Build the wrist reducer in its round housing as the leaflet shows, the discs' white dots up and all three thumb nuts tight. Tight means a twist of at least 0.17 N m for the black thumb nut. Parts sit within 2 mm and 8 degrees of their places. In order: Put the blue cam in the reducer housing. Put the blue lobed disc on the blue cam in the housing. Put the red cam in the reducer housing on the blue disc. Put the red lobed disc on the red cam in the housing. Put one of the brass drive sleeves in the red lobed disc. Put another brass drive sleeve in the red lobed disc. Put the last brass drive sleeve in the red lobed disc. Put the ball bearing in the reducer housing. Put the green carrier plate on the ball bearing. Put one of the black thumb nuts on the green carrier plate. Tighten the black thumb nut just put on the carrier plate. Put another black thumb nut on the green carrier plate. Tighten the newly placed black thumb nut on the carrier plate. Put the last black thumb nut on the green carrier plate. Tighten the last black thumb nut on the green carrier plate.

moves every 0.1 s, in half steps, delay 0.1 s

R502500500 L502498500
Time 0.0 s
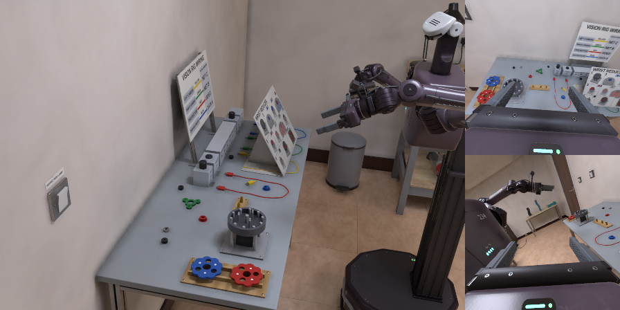C528 R643687726476507403410536525110e731711795 L576664612417550527528495596110e706630570

R502496500 L502494500
R502486500e500488500 L502486500e500488500
R504474500e500474500 L504474500e500474500
R504464500e500462500 L504464500e500464500
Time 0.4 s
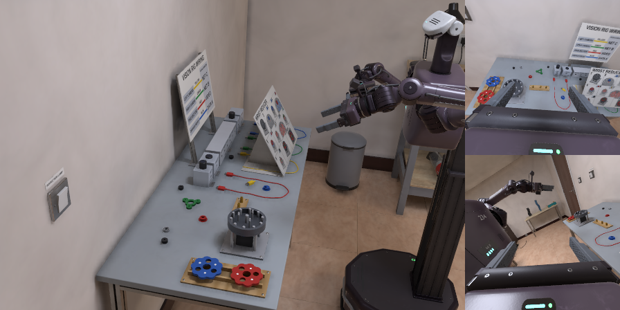C528 R643685726476507403410536525110e731710796 L576662612418550527528495596110e706629570

R502456500e498460502 L504456500e498460500
R502448500e496460502 L502448500e498458500
R502450500e496460502 L502450500e498458500
R502456500e498460500 L502456500e498458500
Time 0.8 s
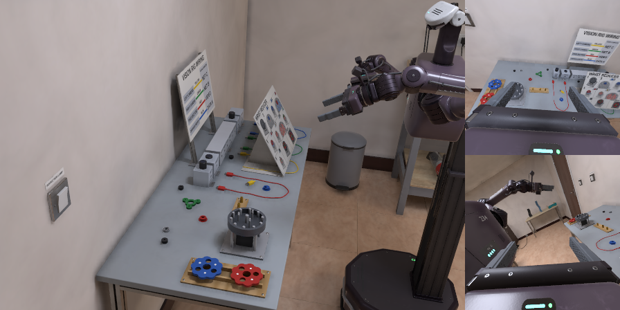C528 R643675726476507403410536525110e730702796 L576652612417550527528495596110e706620570

R502460500e500458500 L502458500e498458500
R502460500e500458500 L502458498e498458500
R504458500e500458500 L502458498e500458500
R504460500e502458500 L504460500e500460500
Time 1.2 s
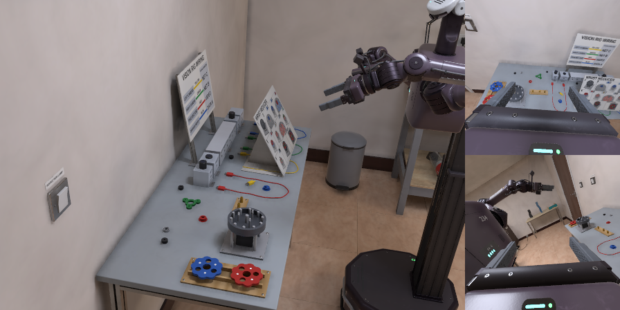C528 R643665726476507403410536525110e730690796 L576641612418550527528495596110e706609570

R502460500e500458500 L504460500e498460500
R502458500e498458502 L502456500e498458500
R502458500e500460500 L502458500e498460500
R502460500e500460500 L502460500e498460500
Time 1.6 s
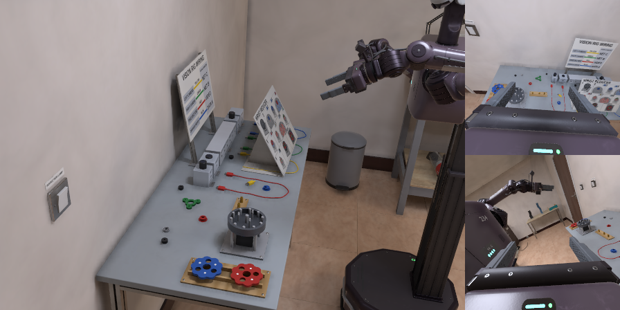C528 R643657726476507403410536525110e730684796 L576633612418550527528495596110e706602570

R502460500e500460500 L504458500e498460500
R504460500e500458500 L504458500e498460500
R504460500e500458500 L504460500e498460500
R504464498e502458500 L502466500e498460500
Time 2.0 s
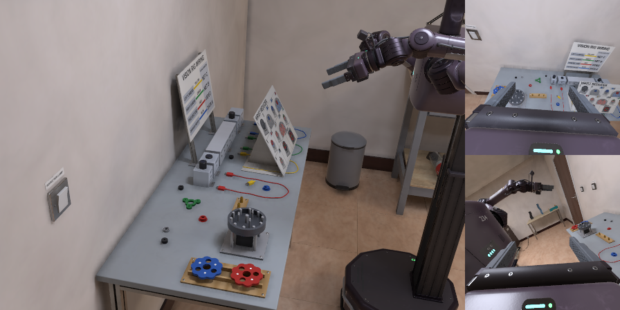C528 R643648726476507403410536525110e730675796 L576624612418550527528495596110e706593570

R502476500e504462498 L502474500e498466498
R502488500e502480498 Le498482498
hold
hold
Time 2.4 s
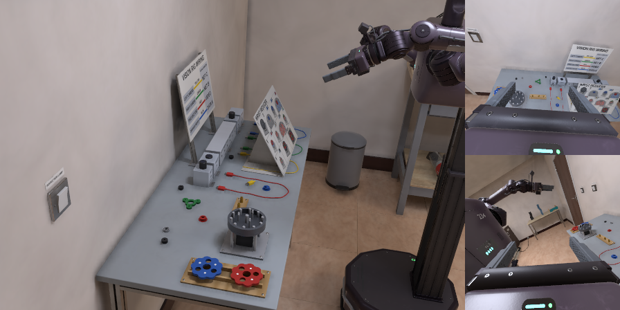C528 R643644726476507403410536525110e731667795 L576621612417550527528495596110e706586570

hold
hold
hold
B502502501
B507506503
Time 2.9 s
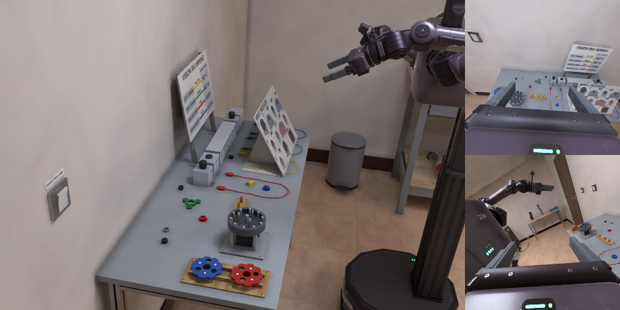C528 R643644726476507403410536525110e731668795 L576620612418550527528495596110e706586570

L500498498 B513511507
B520516510
B526521513
B531525515
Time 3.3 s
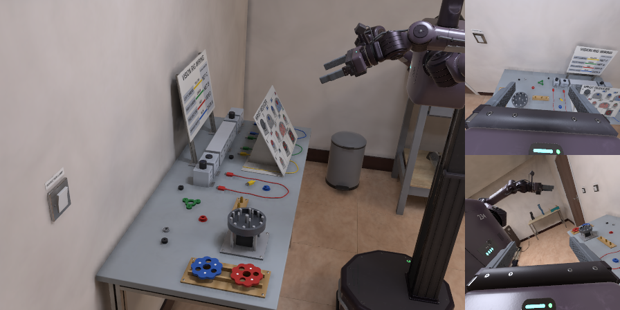C528 R633644720479507402409536522110e718668791 L569620604417550524525495597110e699586565

B536530518
B541534520
B544537522
B547539524
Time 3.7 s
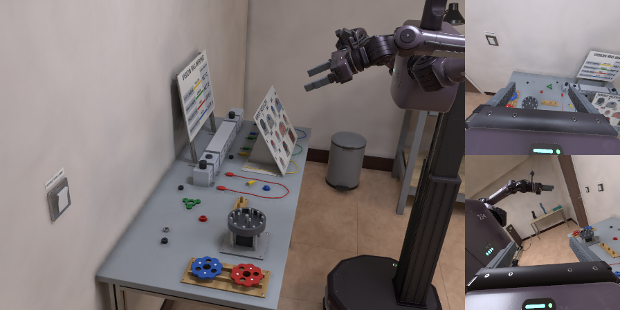C528 R613644706484507401408536517110e699668784 L556620587416550520520495598110e690586557

B550542525
B552543526
B553544526
B553545527
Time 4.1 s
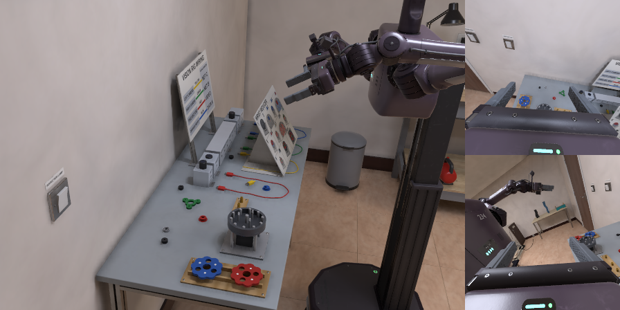C528 R582644682493507400407536509110e657668765 L535620558414550512512495599110e671586538

B553545527
B552544526
B550542525
B547540524
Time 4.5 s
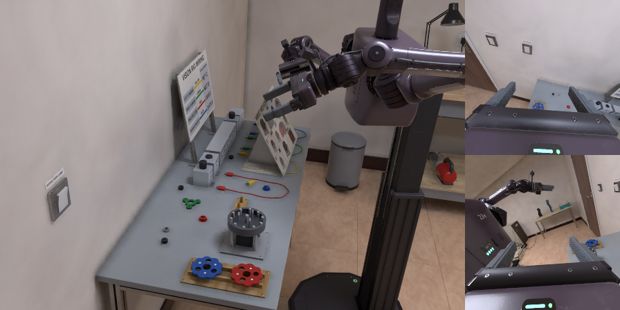C528 R559644660500507400407536502110e632668751 L521620533414550506505495600110e660586525

B545537523
B541534520
B536530518
B531526516
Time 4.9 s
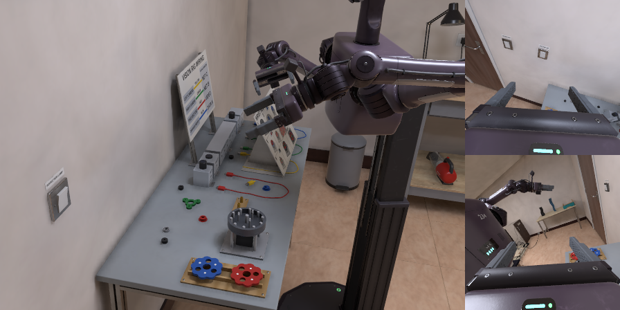C528 R539644638507507400407536496110e605668733 L510621509413550501498495600110e648586510

B526521513
B521516510
B515512507
B508507504
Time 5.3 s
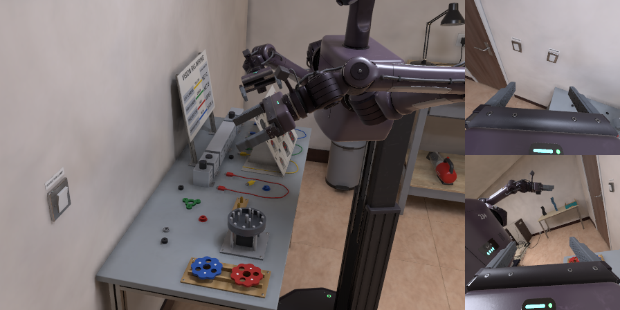C528 R528644624511507401407536492110e587668720 L504620494413550497494495600110e641586500

hold
hold
hold
hold
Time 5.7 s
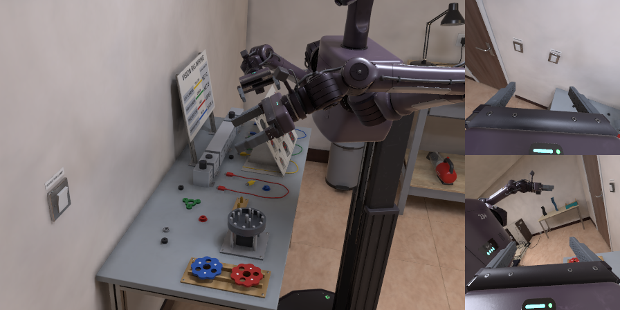C528 R528644624511507401407536492110e587668719 L504620494413550497494495600110e641586499

hold
hold
hold
hold
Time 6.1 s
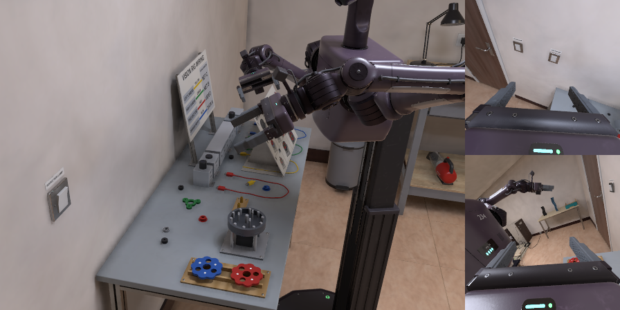C528 R527644624511507401407536492110e586668719 L503621493413550497494495600110e640586499

hold
hold
E495504
E473518
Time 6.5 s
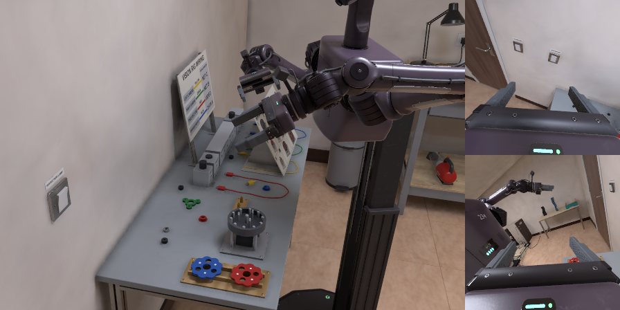C528 R527644624511507401407536492110e586668719 L504620494413550497494495600110e640586499

E442539
E410559
E391572
E391572
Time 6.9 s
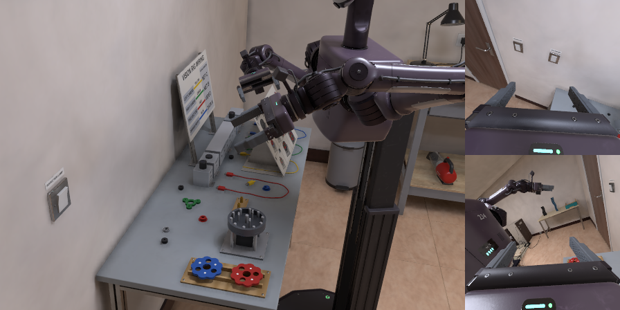C528 R527644624511507401407536492110e586668719 L503620494413550497494495600110e640586499

E410559
E444537
hold
hold
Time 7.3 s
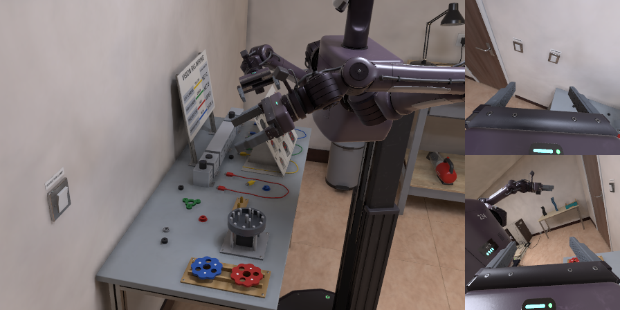C528 R527644624511507401407536492110e586668719 L504620494413550497494495600110e640586499

hold
hold
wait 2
R496506501500500500460
R486514503500500500460
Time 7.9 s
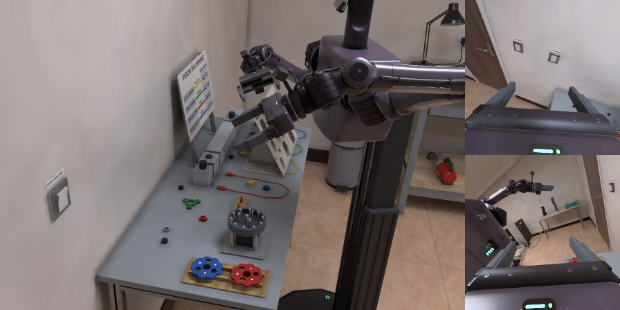C528 R527644624511507401407536492110e586668719 L504620494413550497494495600110e640586499

R472526503500502500460
R460538505502506502500
R445554508507514503500
R433568513509522504460
